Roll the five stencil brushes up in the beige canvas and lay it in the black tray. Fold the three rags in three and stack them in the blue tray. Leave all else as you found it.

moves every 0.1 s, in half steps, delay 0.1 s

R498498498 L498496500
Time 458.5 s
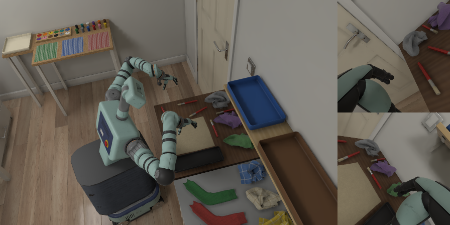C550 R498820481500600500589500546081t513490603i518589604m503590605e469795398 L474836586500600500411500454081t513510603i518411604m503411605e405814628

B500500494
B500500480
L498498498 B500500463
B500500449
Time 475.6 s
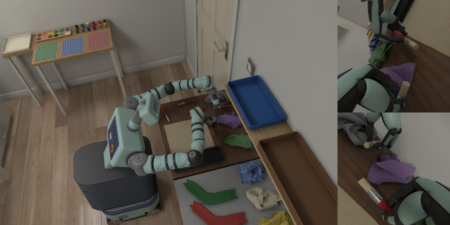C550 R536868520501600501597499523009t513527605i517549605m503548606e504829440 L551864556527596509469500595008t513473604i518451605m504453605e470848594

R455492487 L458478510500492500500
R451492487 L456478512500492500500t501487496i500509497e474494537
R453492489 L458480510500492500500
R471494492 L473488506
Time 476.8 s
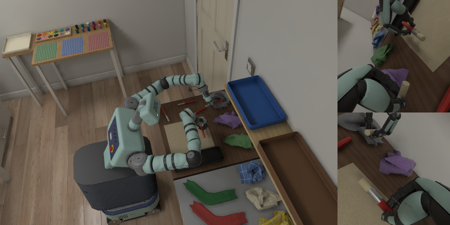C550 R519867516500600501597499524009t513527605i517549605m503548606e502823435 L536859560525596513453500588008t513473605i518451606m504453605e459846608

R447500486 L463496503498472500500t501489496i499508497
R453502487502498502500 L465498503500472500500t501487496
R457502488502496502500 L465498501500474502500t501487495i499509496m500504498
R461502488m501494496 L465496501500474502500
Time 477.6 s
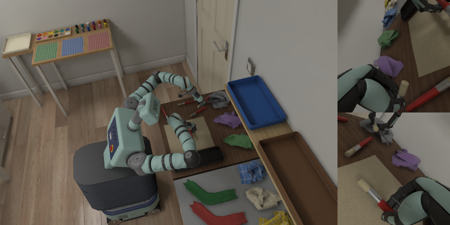C550 R503869512500600502596500528009t513527605i517549605m504548605e501819433 L523859562518596521423500564008t513472604i517451605m504454605e450842616

R482508495 L470498500500474500500
R484510496 L470498500500476502500
R486510496e508520501 L470498498500476502500
R488510496e508520499 L470498498500474500500
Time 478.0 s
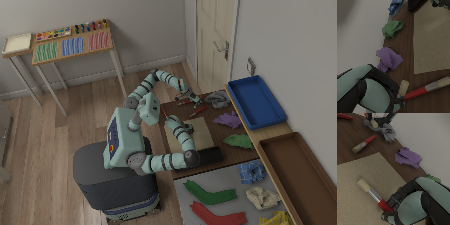C550 R499872511500600502596500528009t513527605i517549605m504548605e501820434 L515859562513596524411500545008t513472604i518451605m504454605e446837618

R492510497e506516499 L470500498500474500500
R496506499e504510501 L468498497500476500500
R498504500 L468500497500476502500
R498502500 L470498498500474502500
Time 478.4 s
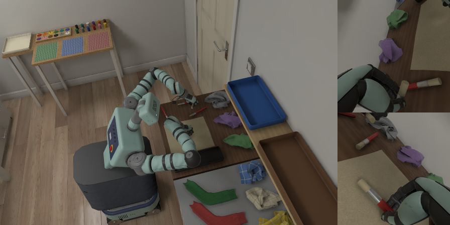C550 R498874511500600502596500528009t513527605i517549605m504548605e502821434 L508860562508596526404501527008t513472604i518451605m504454605e444833619

R498502498 L472498496500476500500t500490497i500508497m500503499
Ri500491496m500495498 L480498497500486500500t500489497i500509497
Lt500492498i500507498
Li499506498
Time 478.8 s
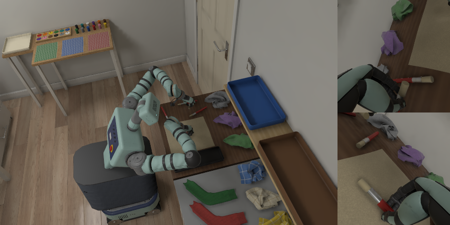C550 R498874511500600502596500528009t513527605i518548605m504548605e502821434 L505860562505596527401500516008t513473604i518451605m504453605e444831618

hold
hold
L498496498
L499496496
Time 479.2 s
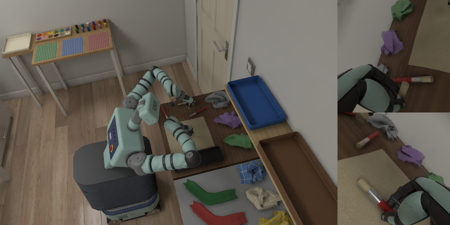C550 R498874511500600502596500528009t513527605i518548605m503549605e502821434 L505860562505596527401500516008t512473604i518451605m504454605e444830618

L501496496
hold
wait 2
Rt500508498i500496499m500497499
Rt499500500i500499500m500499500
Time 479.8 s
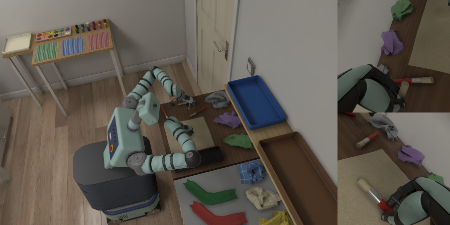C550 R498874511500600502596500528009t513527605i518548605m503549605e502821434 L505860562505596527401500516008t512473604i518451605m504454605e444830618

Rt500499500i500501500m500501500
Rt500499500i500501500m500502500
Rt500499500i500502500m500503500
Rt500498500i500503500m500503500
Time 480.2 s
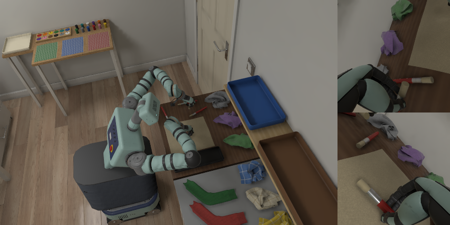C550 R498874511500600502596500528013t512525605i518550605m503550605e502821434 L505860562505596527401500516008t512473604i518451605m504454605e444830618

Rt500497500i500505500m500504500
Rt500498499m500504500
hold
hold
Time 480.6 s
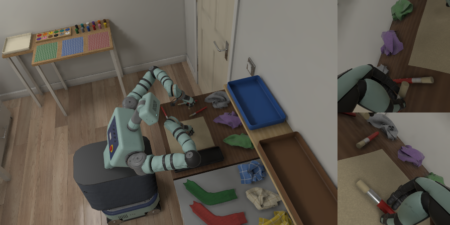C550 R498874511500600502596500528019t512523605i518554605m503554605e502821434 L505860562505596527401500516008t512473604i518451605m504454605e444830618

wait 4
Rt500501500
hold
hold
R498486500
R496476499
R496472499
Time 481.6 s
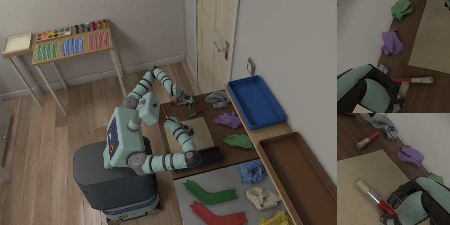C550 R498873511500600502596500528020t512523604i518555605m503556605e501820434 L505860562504596527401500516008t512473604i518451605m504454605e444830618

R499472496500498500500t500497500i500503500m500503500
R504470486500494500500t500495500i500505500m500505500
R510468473500492500500 L498496498
R517468456500492500500
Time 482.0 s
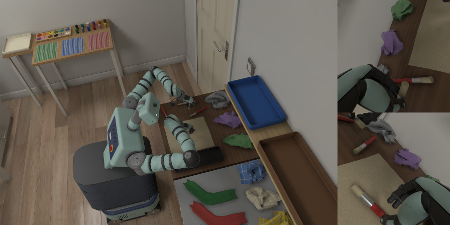C550 R499868510500600502595500530024t512521604i518558605m503558605e500818431 L505860562505596527401500516008t512473604i518451605m504454605e444830618

R522468443498490500500
R525472437498490500500
R525476437498490498500
R523480441498490498500
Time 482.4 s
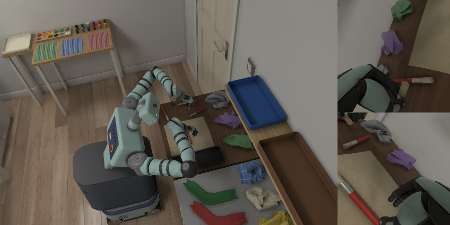C550 R503862499500600501593500537029t512519604i518560605m503561605e496819416 L505860561505596527401500516008t512473604i518451605m504454605e444830618

R520484446498490500500
R520486448500488500500
R520486446500488500500 Lt502491498
R520488446498490500500
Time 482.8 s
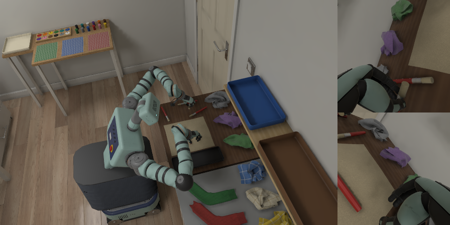C550 R509858485500600501589499546029t512519604i518560605m503561605e487823397 L505860561505596527401500516008t512473604i518451605m504454605e444830618

R518490448500490500500
R518492446500488500500
R517492450500490500500
R511494469500494500500
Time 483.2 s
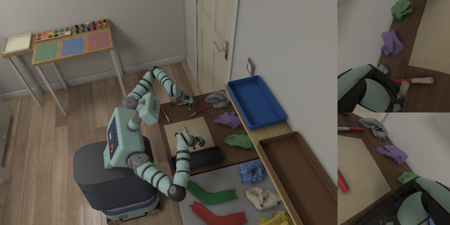C550 R513857474500600501585500552029t512519604i518560605m503561605e479825389 L505860561505596527401500516008t513473605i518451605m504454605e444830618

hold
hold
hold
hold
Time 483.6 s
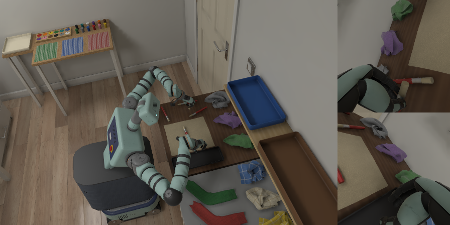C550 R515857470500600501584500555029t512519604i518560605m503561605e476825386 L505860561504596527401500516008t513473605i518451605m504454605e445830618

R498496500
R498498500 L498498500
R500500500
Re503492505 L498500500e500498498
R498498502e499482504 Le496492497
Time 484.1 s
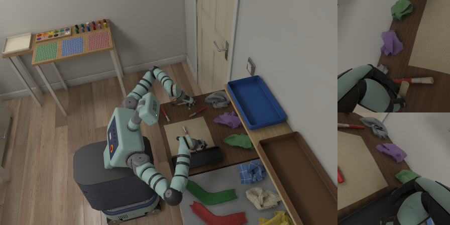C550 R515857470500600500584500555029t512519604i518560605m503561605e476824386 L505861561504596527401500516008t513473605i518451605m504454605e444830618

R496498501e497474504 Le495488495
Re497474504 Le493488495
Re497470504 Le491484495
Re497470504 Le491482493
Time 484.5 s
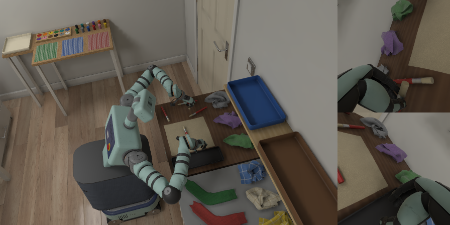C550 R515857471500600500584500555029t512519604i518560605m503561605e474818386 L505860561505596527401500516008t513473605i518451605m504454605e442826617

Re497470506 Le489482492
Re497468506 Lt500491497m500502499e489480490
Re499470506 Le489480490
Re499474506 L498500500500500500500e489482490
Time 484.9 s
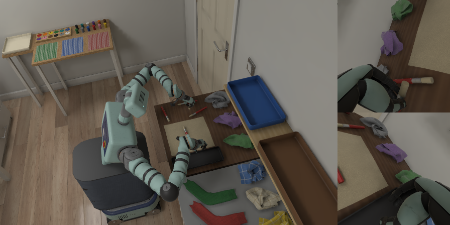C550 R515857471500600501584500555029t512519604i518560605m503561605e473812386 L505860561504596527401500516008t513473604i518451605m504454605e440822616

R498498500e499472508 Le490480488
Re499472508 Le488480488
Re499474510 Le488478488
R498496500e499478508 L496496499e490480488
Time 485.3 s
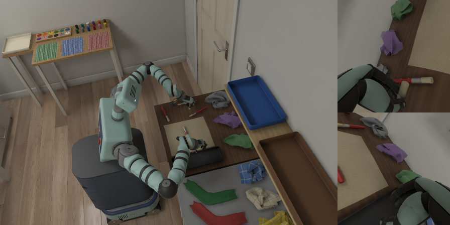C550 R515857471500600500584500555029t512519604i518560605m503561605e471803387 L505861561504596527401500516008t513473604i518451605m503453605e436815614

Re499484508 Le491486491
R498496500e499488506 Le495490491
Re499490506 L500494500e497490493
Le499494496
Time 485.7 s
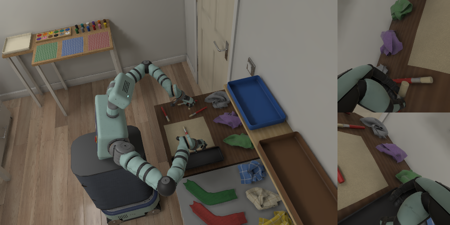C550 R515857470500600500584500555029t512519604i518560605m503561605e470800388 L505861561504596527401500516008t513473604i518451605m503453605e434812612

hold
hold
hold
hold
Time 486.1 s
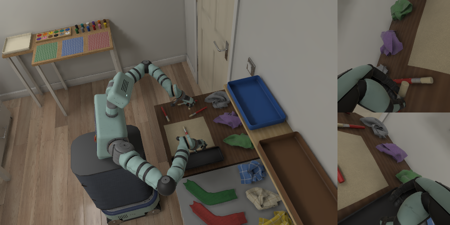C550 R515857471500600500584500555029t512519604i518560605m503561605e470800388 L505861561504596527401500516008t513473604i518451605m503453605e434811612

hold
R487498522500506500500t501501500i500499500
R477502545498512500500t501505499i499497499m500498499
R476506553498512500500t500501500i500498500m500498500 L498496502
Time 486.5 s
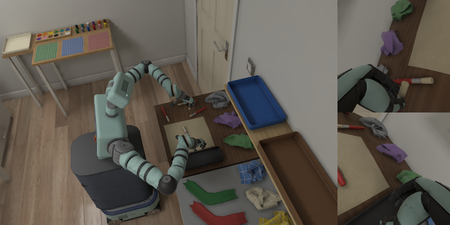C550 R513857474500600500585500552029t512519604i518560605m503561605e471800390 L505860561504596527401500516008t513473604i518451605m503453605e434811612

R478506553500512498500t500504500i500497500m500498500
R476508551500514498500t501508499i500495499m500497500
R477508549500514500500t500499500i500501500m500499500
R477508547500512500500m500501500
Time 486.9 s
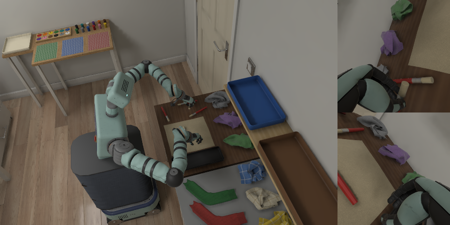C550 R509860485500600500590500543019t513525604i518555605m503558605e479804400 L505860561504596527401500516008t513473604i518451605m503453605e434811612

R477510545500512500500m500501500
R479512545500512500500t500497501
R479512545500512500500
R477514545500510500500
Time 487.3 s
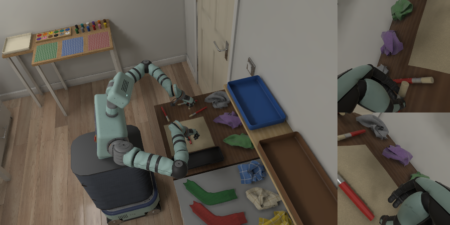C550 R504864497500600500594500533026t513520604i518559605m503558605e486808415 L505860561504596527401500516008t513473604i518451605m503453605e434811612

R477514547500508500500
R479516547500506498500
R480518544500504498500
R483518534500506500500
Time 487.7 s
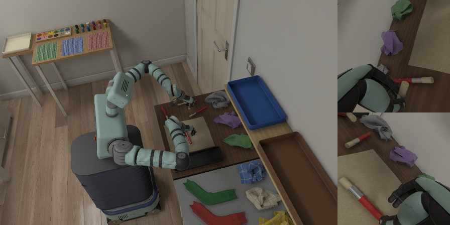C550 R500868507500600499596500528026t513520605i518559605m503558605e488811428 L505860561504596527401500516008t513473604i518451605m503453605e434811612

R486516524500506500500
R492514513
R495510503
R498508500
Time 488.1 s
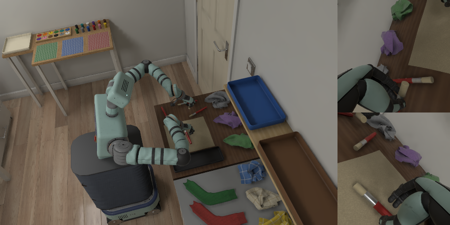C550 R498872511500600499597500526026t513520605i518559605m503558605e489813433 L505860562504596527401500516008t513473604i518451605m503453605e434811612

R498508500
R498508500
R498506500
hold
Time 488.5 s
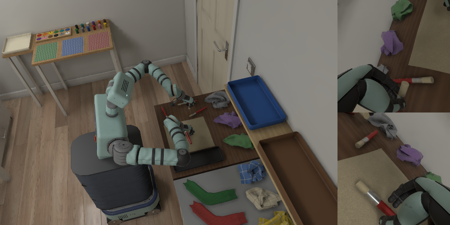C550 R498874511500600499597500526026t513520605i518559605m503558605e489815433 L505860562504596527401500516008t513473604i518451605m503453605e434811612

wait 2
Rt500506500i500496500m500495500
hold
Rt500506500i500495500m500495500
Rt500505500i500495500m500495500
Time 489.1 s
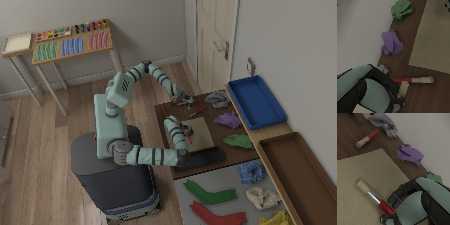C550 R498874511500600499597500526018t513524605i518555605m503554605e489816433 L505860562504596527401500516008t513473604i518451605m503453605e434811612

Rt500505500i500495500m500495500
Rt500505500i500495500m500495500
Rt500500499i500495500m500501500
Rt500504498i500499499m500499499
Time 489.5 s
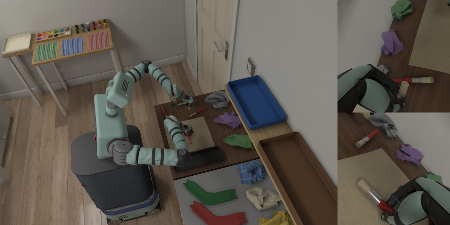C550 R498874511500600499597500526011t513527605i518551605m503551606e489816433 L505860561504596527401500516008t513473604i518451605m503453605e434811612

Rt500509497i500497498m500498498
Rt501513496i499495497m500496498
Ri499493498m500496499
hold
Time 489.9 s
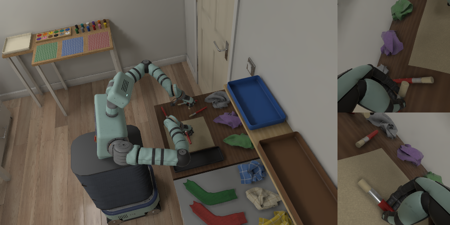C550 R498874511500600499597500526010t513528604i518551605m503551605e489816433 L505860561504596527401500516008t513473604i518451605m503453605e434811612

hold
hold
Rm501496498
hold
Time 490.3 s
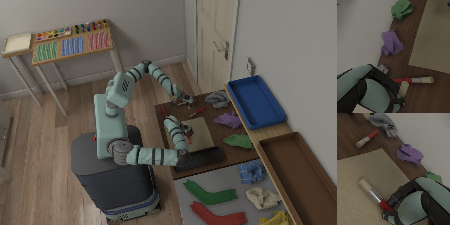C550 R498874511500600499597500526009t513529604i517550605m503551605e489816433 L505860561504596527401500516008t513473604i518451605m503453605e434811612

R498498498500502500500
R498498498500504500500
R498496500500506500500
R498496500500508500500
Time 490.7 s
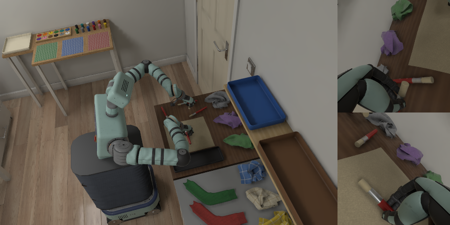C550 R498874511500600499597500523009t513529604i517550605m504551605e489816434 L505860561504596527401500516008t513473604i518451605m503453605e434811612

hold
hold
Rt500508498i500495498m500497499
Rt500503500i500498500m500499500
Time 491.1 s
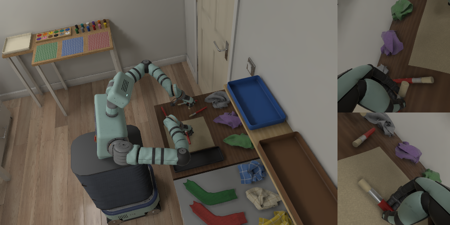C550 R498874511500600499598500521009t513529604i517550605m504551605e489815434 L505860562504596527401500516008t513473604i518451605m503453605e434811612

Rt500499500i500501500m500501500
Rt500499500i500502500m500501500
Rt500498500i500502500m500502500
Rt500498500i500503500m500503500
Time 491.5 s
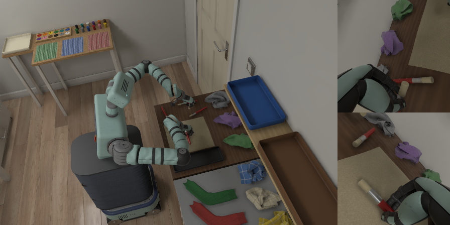C550 R498874511500600499598500521013t513526605i518552605m504552605e489815434 L505860562504596527401500516008t513473604i518451605m503453605e434811612

Rt500497500i500503500m500504500
Ri500503500
Rt500498500
hold
R498496498t500499500
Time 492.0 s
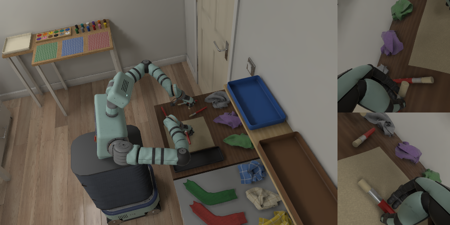C550 R498874511500600499598500521020t513523605i518556605m504556605e489815434 L505860561504596527401500516008t513473604i518451605m503453605e434811612

R498486498 L497496495
R498474500500498500500 L493496493500498498500t501492498m500503498
R498470500e500478498 L492494489502496498500
R499470496500498500500t500498500i500502500m500502500 L492496485502496500500
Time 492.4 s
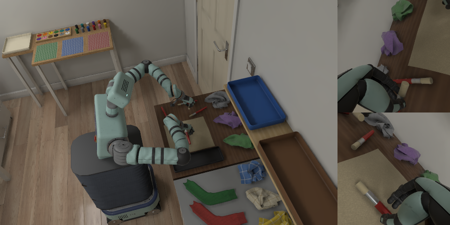C550 R498870511500600499598500522020t512523605i518556605m504556605e489812434 L504860560505596527401501514008t513473604i518451605m503453605e434811612

R500472486500494500500t500496500i500504500m500504500 L491496478502496500500
R504474474502490500500 L490500472504494501500
R511474455502490500500 L489498466504492499500
R515476438500488500500 L486498460504492499500
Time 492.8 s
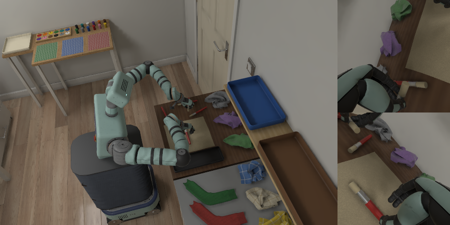C550 R499865506500600500596500528028t512519605i518560605m504560605e488809426 L502860555503595530400500510008t513473604i518451605m503453605e438811608

R517476426500488500500 L485498453506492501500
R518478420500490500500 L485500449506492501500
R517480422500490500500 L485500449504492499500
R517484428498488500500 L485502451504492499500
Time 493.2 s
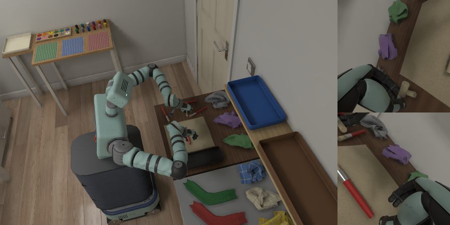C550 R503861491500600500594500535028t512519605i518560606m504560605e484806411 L499861546502594533400500504008t513473604i518451605m503453605e444812602

R513486435498488500500 L485502451506492501500
R511486439500488500500 L485502447508492501500
R511488439500486500500 L484502445508492501500
R511490437500486500500 L482504443508490501500
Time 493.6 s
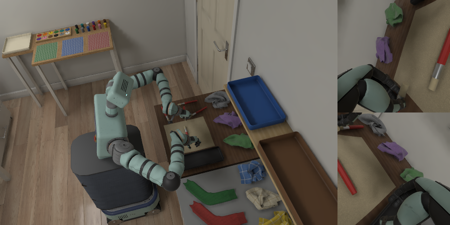C550 R507858475500600500589500545028t512519605i518560606m504560605e473802391 L496862533499592538400500498008t513473604i518451605m503453605e454811588

R511488439500486500500 L484504441508490499500t501489497i499508497
R508490443500486500500 L484504441508492499500t501488496m500504498
R508490447500488500500 L486504443508492501500t501487496i500509497
R507490453500488500500 L488506446508492501500
